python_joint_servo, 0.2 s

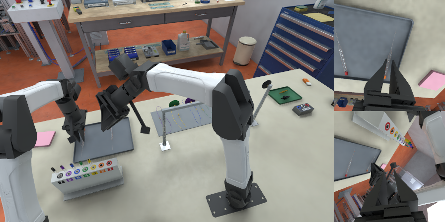R joints 41 19 81 40 50 11, 325 85 186, -6 81 -59, -69 40 61, 22. L joints 10 35 81 65 90 9, 427 226 27, 0 0 -100, 2 100 0, 14. Camera -82 -20 647, 68 -17 -72, -24 -97 0
right.servo_j([0.716, 0.338, 1.422, 0.693, 0.869, 0.191])
right.gripper.move(0.022)
left.servo_j([0.179, 0.607, 1.406, 1.129, 1.567, 0.163])
left.gripper.move(0.014)

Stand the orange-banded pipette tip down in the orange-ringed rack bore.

left.servo_j([0.179, 0.616, 1.425, 1.099, 1.567, 0.163])
